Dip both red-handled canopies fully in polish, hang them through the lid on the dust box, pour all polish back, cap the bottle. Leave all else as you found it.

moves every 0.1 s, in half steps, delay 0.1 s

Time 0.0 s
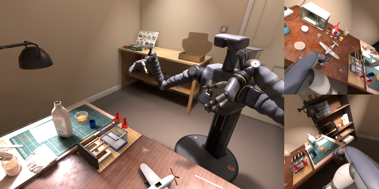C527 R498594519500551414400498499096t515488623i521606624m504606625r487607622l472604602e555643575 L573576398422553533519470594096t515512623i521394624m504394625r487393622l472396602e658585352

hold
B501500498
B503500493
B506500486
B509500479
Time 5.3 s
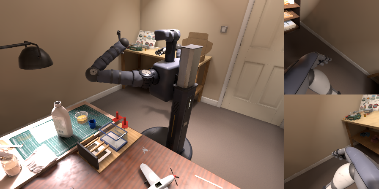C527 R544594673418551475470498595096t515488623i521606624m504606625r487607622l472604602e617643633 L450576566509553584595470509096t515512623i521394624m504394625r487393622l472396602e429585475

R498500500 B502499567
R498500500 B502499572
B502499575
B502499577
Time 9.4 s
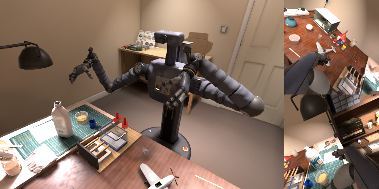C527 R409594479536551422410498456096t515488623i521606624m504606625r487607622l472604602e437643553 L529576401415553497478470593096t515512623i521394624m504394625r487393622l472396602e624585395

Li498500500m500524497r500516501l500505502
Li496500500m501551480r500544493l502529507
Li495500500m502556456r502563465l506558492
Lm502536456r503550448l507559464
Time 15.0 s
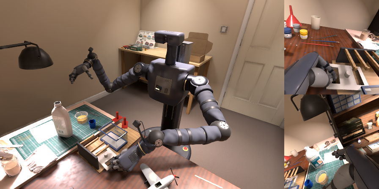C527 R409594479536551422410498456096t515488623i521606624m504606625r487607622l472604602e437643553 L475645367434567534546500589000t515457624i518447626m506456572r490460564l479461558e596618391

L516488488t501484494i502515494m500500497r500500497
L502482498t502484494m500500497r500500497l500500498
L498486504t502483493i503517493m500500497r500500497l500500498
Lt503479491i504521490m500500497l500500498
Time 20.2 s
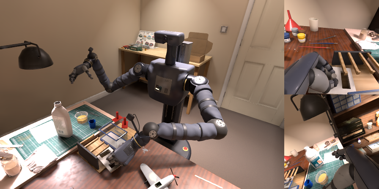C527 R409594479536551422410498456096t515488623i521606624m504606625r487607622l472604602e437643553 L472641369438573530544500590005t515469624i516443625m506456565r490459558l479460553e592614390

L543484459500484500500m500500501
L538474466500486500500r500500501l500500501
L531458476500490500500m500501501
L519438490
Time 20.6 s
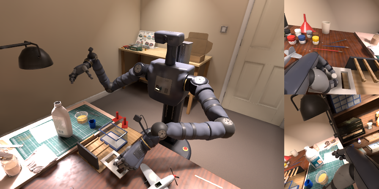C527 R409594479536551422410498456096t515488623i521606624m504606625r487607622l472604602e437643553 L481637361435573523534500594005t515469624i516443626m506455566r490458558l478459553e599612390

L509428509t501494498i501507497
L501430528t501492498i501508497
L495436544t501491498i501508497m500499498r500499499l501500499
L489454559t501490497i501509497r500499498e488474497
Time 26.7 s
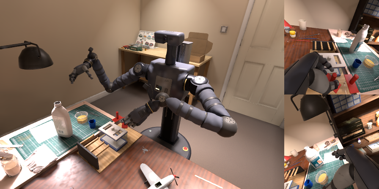C527 R409594479536551422410498456096t515488623i521606624m504606625r487607622l472604602e437643553 L483623416437567539553500585012t516472625i516434626m506456574r490459567l479461560e601610390

Lt499495500i500507500
Lt499496500i500507500
Lt500495500i501507500
Lt500498499i500504499
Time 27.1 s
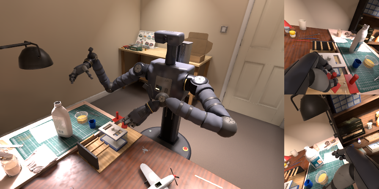C527 R409594479536551422410498456096t515488623i521606624m504606625r487607622l472604602e437643553 L483623416437567539553500585004t515468625i516441626m506456575r490459567l479461560e600611390

Lt501493498i501507497m500500498r500500498l500500499
Lt501492497i501508496m501500497r500500497l500500497
Lt501490497i502509497
Lm500500497r500500497
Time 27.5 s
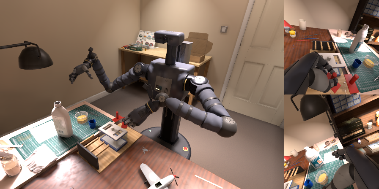C527 R409594479536551422410498456096t515488623i521606624m504606625r487607622l472604602e437643553 L483623416437567539553500585003t515467624i516443625m506456572r490459564l479460558e600611390

Lt501492498m500500497r500500497l500500498
Lm500500497l500500498
L500496500m500500497r500500497l500499498
L500484500m500500497r500500497l500499498
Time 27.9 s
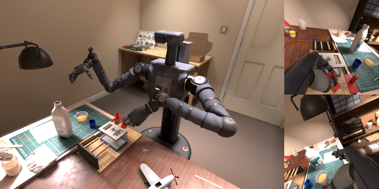C527 R409594479536551422410498456096t515488623i521606624m504606625r487607622l472604602e437643553 L483623416437567539553500585003t515467624i517443626m506456569r490460561l479460555e600611390

L500468500
L500444502500502500500m500500497r499499498l500499498
L498420504500504500500e485452494
L487406504500504500500e472440495
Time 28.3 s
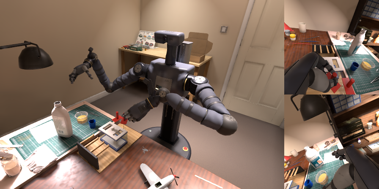C527 R409594479536551422410498456096t515488623i521606624m504606625r487607622l472604602e437643553 L483614416437567540554500584003t515467624i517443626m506456566r490459558l478459553e599607389

L473402507500506500500r500499499
L451410508500508500500
L430428512500508500500
L413452518500506500500
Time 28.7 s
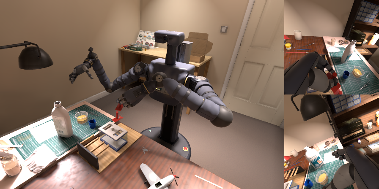C527 R409594479536551422410498457096t515488623i521606624m504606625r487607622l472604602e437643553 L475594417440567543558500581003t515467624i517443626m506456565r490458558l478459553e590595388

L402474524500506500500
L400494530500506500500e406488525
L399510532500504502500e412492529
L401522534500504502500e415500534
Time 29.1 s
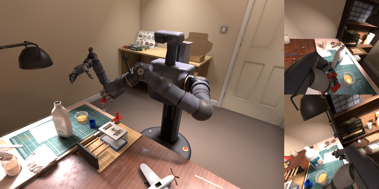C527 R409594479536551422410498457096t515488623i521606624m504606625r487607622l472604602e437643553 L454590423442567546562499578003t515467624i517443626m506456565r490458557l478459553e569590392

L403528536500504502500t502491498e415506540
L407534539500504502500e420510543
L409538539500504502500e426512545
L413536536
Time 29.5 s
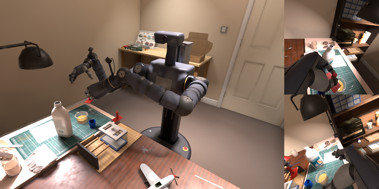C527 R409594479536551422410498457096t515488623i521606624m504606625r487607622l472604602e437643553 L436595430444567548565499576003t515467624i517443626m506456565r490458557l478459553e551591400

L419536532500502502500e435504551
L439530525e459486537
L460518513e475478525
L483506506500500500500e486486514
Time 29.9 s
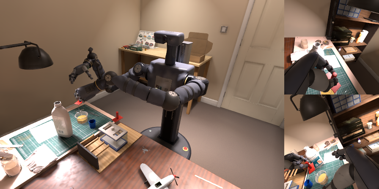C527 R409594479536551422410498456096t515488623i521606624m504606625r487607622l472604602e437643553 L418602437445567550567500575003t515467625i517443626m506456565r490458557l478459553e538591410

Le498498504
hold
L500500498
hold
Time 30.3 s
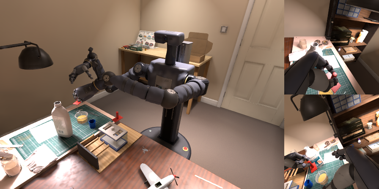C527 R409594479536551422410498456096t515488623i521606624m504606625r487607622l472604602e437643553 L417603438445567550567500574003t515467625i517443626m506456565r490458557l478459553e536589412

L502510500500500502500
L504522500e507500493
L504532499e511496491
L504534499e507504493
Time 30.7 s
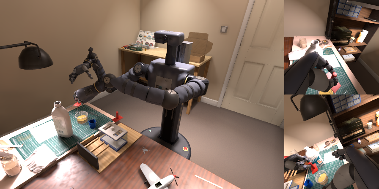C527 R409594479536551422410498456096t515488623i521606624m504606625r487607622l472604602e437643553 L417606438444567550567500575003t515467625i517443626m506456565r490458557l478459553e537589411

L502534500e507510495
L500534500
L500532500
L502528500t503491498
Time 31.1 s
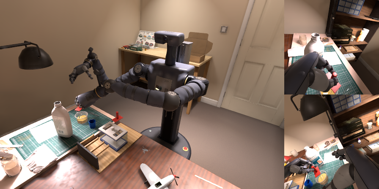C527 R409594479536551422410498456096t515488623i521606624m504606625r487607622l472604602e437643553 L417614438444567550567500575003t515467625i517443626m506456565r490458557l478459553e538591410

L502522500
L500518500
L500516500
L500514500
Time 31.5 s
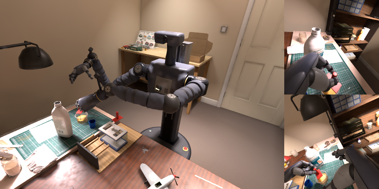C527 R409594479536551422410498456096t515488623i521606624m504606625r487607622l472604602e437643553 L417619438444567550567500575003t517467625i517443626m506456565r490458557l478459553e538594410

hold
hold
hold
L500498500t500491497
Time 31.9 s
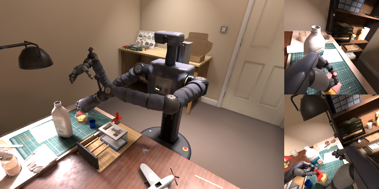C527 R409594479536551422410498456096t515488623i521606624m504606625r487607622l472604602e437643553 L417620438444567550567500574003t517467625i517443626m506456565r490458557l478459553e538595410

L500492500
L500488500
L502488500
L502488500
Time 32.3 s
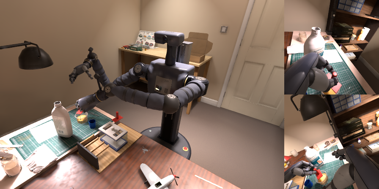C527 R409594479536551422410498456096t515488623i521606624m504606625r487607622l472604602e437643553 L417618438444567550567500575003t517467624i517443626m506456565r490458557l478459553e538594410

L500488500
L500486500
L500486500
L500486500
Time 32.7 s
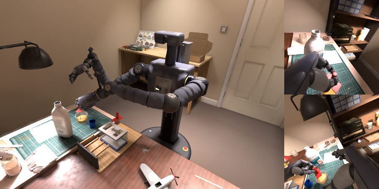C527 R409594479536551422410498456096t515488623i521606624m504606625r487607622l472604602e437643553 L417616438444567550567500575003t517467624i517443626m506456565r490458557l478459553e538593410

L500484500
L500476500
L502470500e500476502
L502468500e502466502
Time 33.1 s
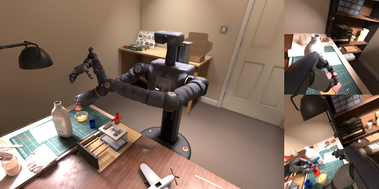C527 R409594479536551422410498456096t515488623i521606624m504606625r487607622l472604602e437643553 L417611438444567550567500574003t517467624i517443626m506456565r490458557l478459553e538591410

L504468497500502500500e502472500
L514462488500506500500e515482490
L529458475502508500500e529486477
L549460462502514500500e547492463
